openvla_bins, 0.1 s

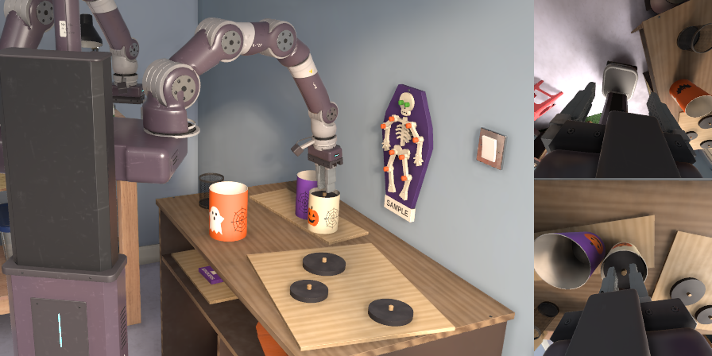R 168 23 1982, 7 91 40, 60 28 -75, 24. L -400 -147 1995, -3 94 33, 99 6 -8, 94. Base. Camera 807, 3 -94 -33

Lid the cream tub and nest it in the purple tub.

127 128 118 128 131 129 66 128 128 128 128 128 128 255 128 128 128
